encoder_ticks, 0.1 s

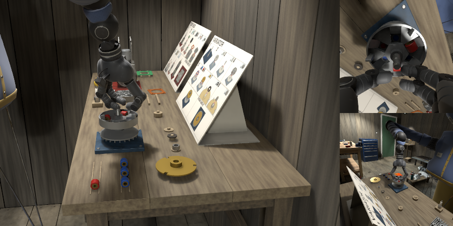R joints 113 37 -110 131 -55 3 27, 599 -29 101, 10 32 -94, -92 40 3, 14, tips 0 -19 158, 15 18 160, -15 17 160. Torso joints 573. Base. Camera 827 -1050 456, -9 94 -34, 100 9 0
3338,2475,791,3537,1417,2082,2360,14,0,-19,158,15,18,160,-15,17,160,573,0,0,2048

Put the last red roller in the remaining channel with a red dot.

3365,2480,814,3538,1400,2120,2372,22,0,-23,158,15,22,160,-15,22,160,573,0,0,2048
